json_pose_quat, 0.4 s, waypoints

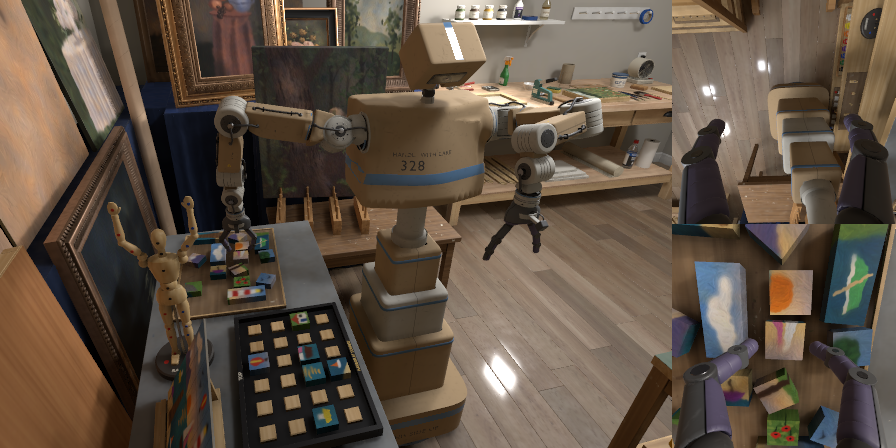R -125 -589 806, -18 1 -98, 7 100 0, 56, tips 0 -37 146, 0 36 147. L 396 105 1023, 0 0 -100, 0 -100 0, 126, tips 0 75 146, 0 -74 147. Base. Camera 1184 -592 1648, -83 23 -50, 25 97 2
{"right": {"position": [-0.125, -0.589, 0.806], "rotation": [0.092, -0.033, -0.995, -0.001], "gripper": 0.056, "thumb": [0.000, -0.037, 0.146], "index": [0.000, 0.036, 0.147]}, "left": {"position": [0.396, 0.105, 1.023], "rotation": [0.001, -1.000, 0.000, 0.001], "gripper": 0.126, "thumb": [0.000, 0.075, 0.146], "index": [0.000, -0.074, 0.147]}, "base": [0.000, 0.000, 0.000]}

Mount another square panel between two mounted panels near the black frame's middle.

{"right": {"position": [-0.124, -0.587, 0.771], "rotation": [0.095, -0.038, -0.995, 0.001], "thumb": [0.000, -0.036, 0.146]}, "left": {"position": [0.395, 0.104, 1.023], "rotation": [0.001, -1.000, 0.000, 0.002]}}
